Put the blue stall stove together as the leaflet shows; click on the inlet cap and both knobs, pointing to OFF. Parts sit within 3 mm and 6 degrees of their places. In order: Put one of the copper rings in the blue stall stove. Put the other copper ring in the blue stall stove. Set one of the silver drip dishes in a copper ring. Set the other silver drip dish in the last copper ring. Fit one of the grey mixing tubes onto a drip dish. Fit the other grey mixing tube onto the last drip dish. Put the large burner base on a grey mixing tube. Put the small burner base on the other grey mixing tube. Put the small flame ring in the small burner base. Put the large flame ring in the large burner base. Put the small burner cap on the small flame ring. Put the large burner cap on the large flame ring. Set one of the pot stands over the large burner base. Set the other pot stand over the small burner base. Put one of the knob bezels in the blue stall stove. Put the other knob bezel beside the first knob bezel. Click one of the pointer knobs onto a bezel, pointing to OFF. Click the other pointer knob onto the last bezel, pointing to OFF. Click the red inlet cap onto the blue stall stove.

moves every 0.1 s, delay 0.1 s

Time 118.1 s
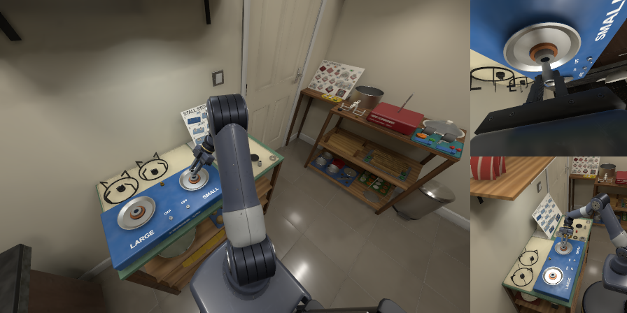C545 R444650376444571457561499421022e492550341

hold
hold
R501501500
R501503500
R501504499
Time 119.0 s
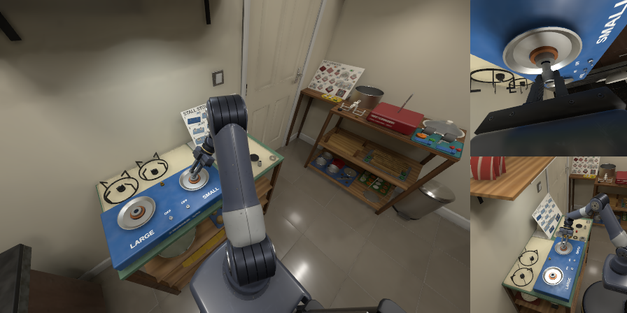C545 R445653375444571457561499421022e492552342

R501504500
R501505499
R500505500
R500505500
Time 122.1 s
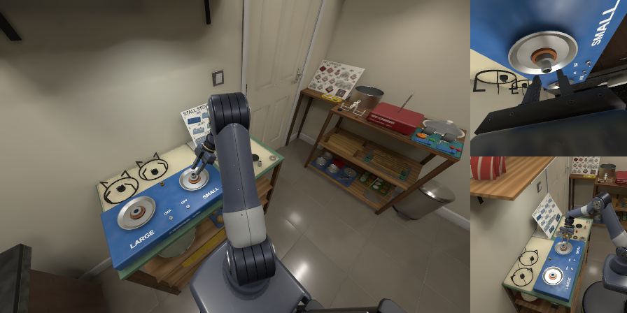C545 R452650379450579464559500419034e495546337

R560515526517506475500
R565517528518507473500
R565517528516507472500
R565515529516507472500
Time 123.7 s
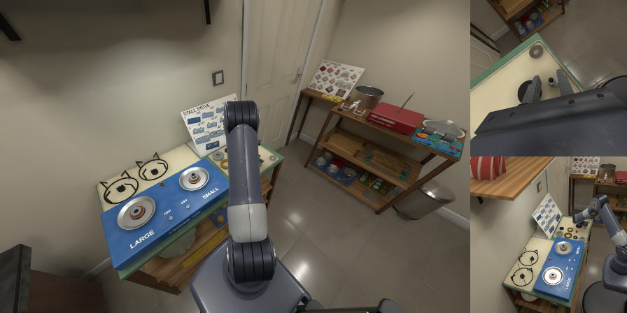C545 R536667415567571522531499405034e501558351

R500513498
R500518499
R500519500
R500518499
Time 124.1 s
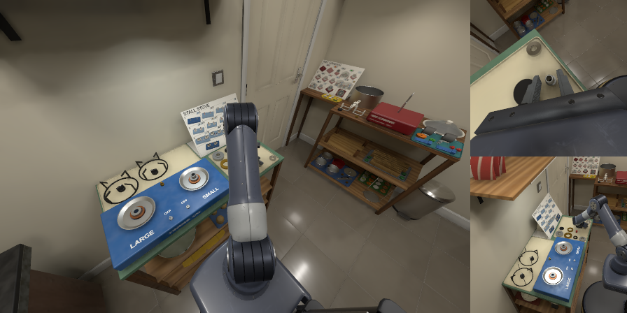C545 R536674415567571522531499405034e501563354

R500513499
R500507499
hold
hold
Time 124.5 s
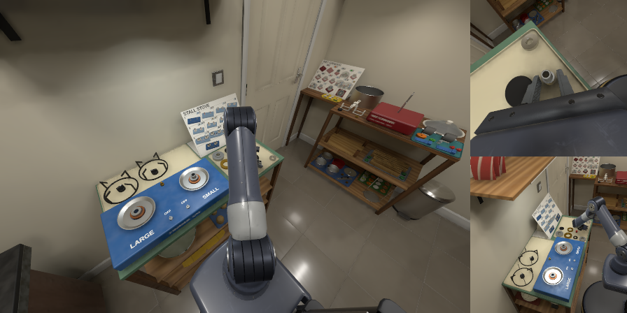C545 R536679415567571522531499405034e500566356

hold
R500499499500500500477
hold
hold
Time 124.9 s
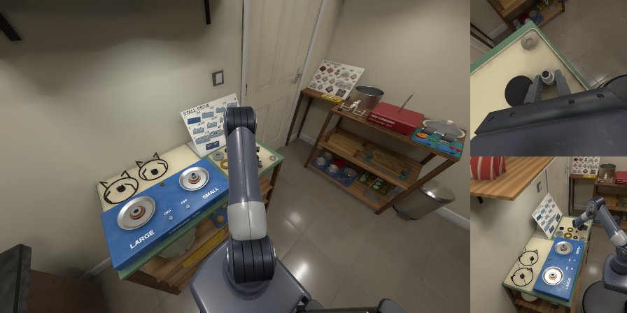C545 R536679415567571522532499405023e500565356

hold
R499495498500500501500
R496487496499500503500
R486482489497498510500
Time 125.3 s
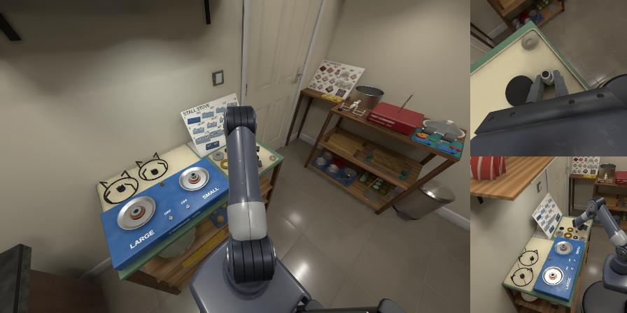C545 R535676414566572521532499405022e501563354

R472482479494496519500
R462482470490494525500
R458483467488493528500
R455482465487493531500
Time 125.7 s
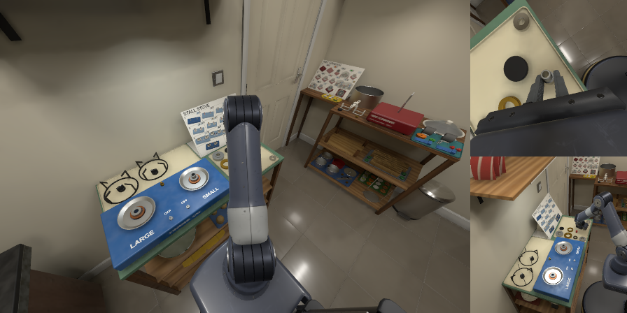C545 R520669403537592515539499408022e503548341

R454482465486493531500
R453481464485493530500
R453479464484493529500
R453480463483492530500
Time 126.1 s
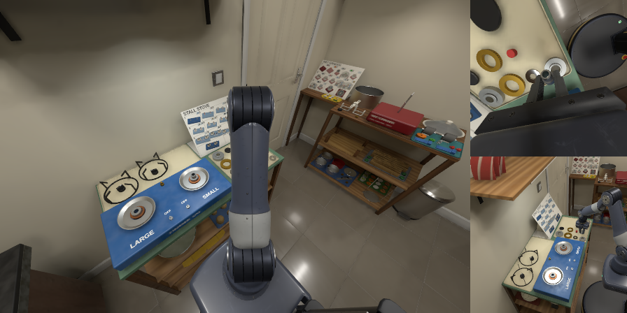C545 R500660387494600495549499413022e506541331

R454483463483492530500
R455489464482493528500
R458497465482493526500
R464504470484494523500
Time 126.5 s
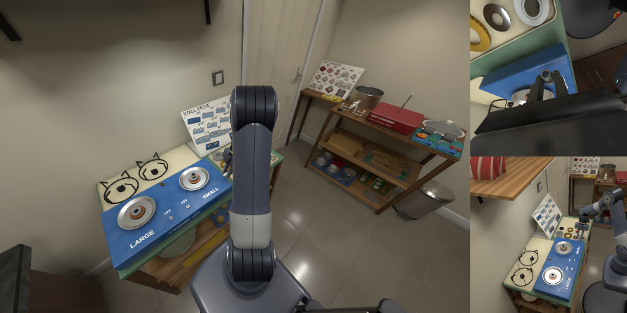C545 R481656372457585469558499419022e507543334

R472509476487496518500
R483512484491498511500
R493513492496499505500
R498509498
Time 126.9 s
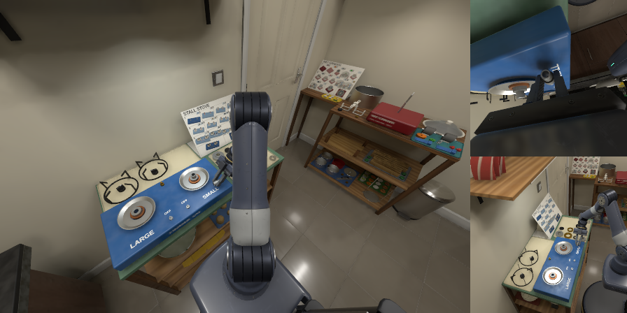C545 R473661365445571456561499421022e506549342

R500504499
hold
hold
hold
R500500500500500500510
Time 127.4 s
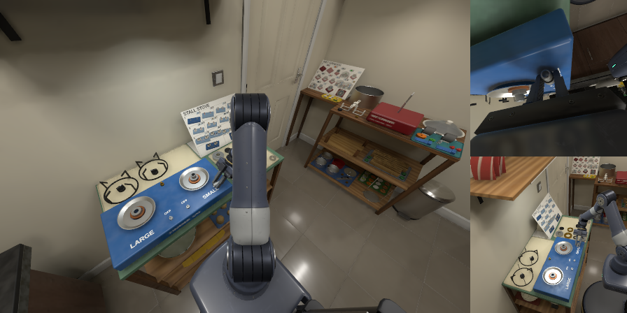C545 R473662365445571457561500421022e506550343

R500500500500500500509
hold
hold
R500500499502500498500
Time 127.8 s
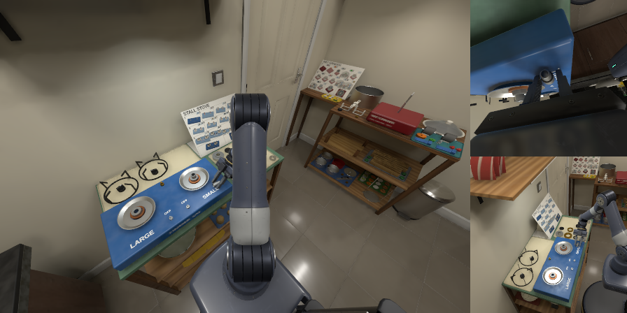C545 R473662365445571456561499421031e506550343

R500500499505500493500
R501500499511500486500
R501501499517500479500
R501501500520500474500
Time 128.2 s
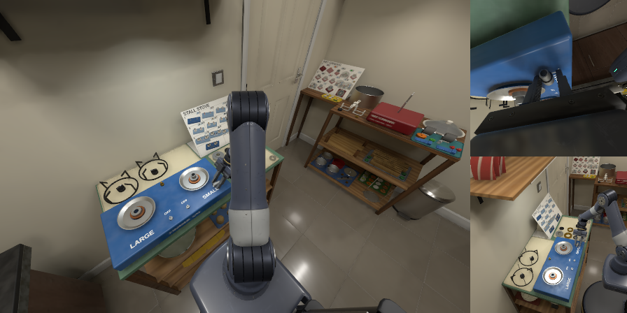C545 R473662365456583465561499421031e501543334

R501500500522500471500
R501500500522500471500
R501499500522500471500
R501499500522500471500
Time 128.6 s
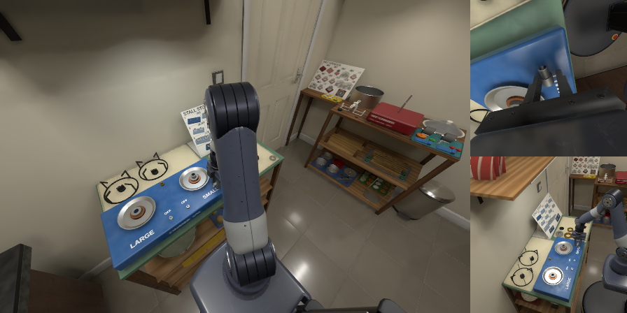C544 R474663365497600496561499421031e491536319

R501499500522500472500
R501500501522500473500
R501500501522500473500
R500499501520500476500
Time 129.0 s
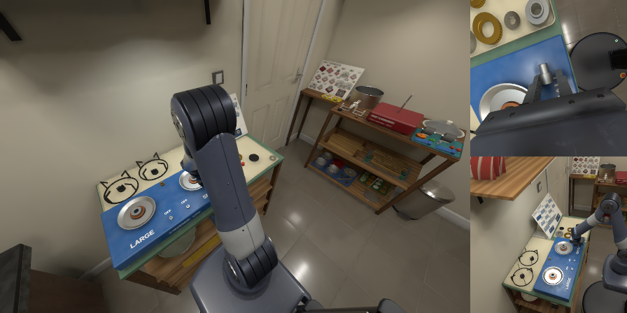C544 R474663365537589527562499421031e477538316

R500498502515500482500
R501498501510500489500
hold
hold
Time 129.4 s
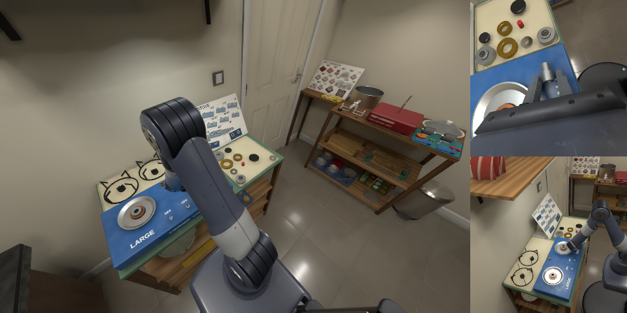C544 R474662366556571544562500421031e467543317

hold
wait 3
R501500501
hold
hold
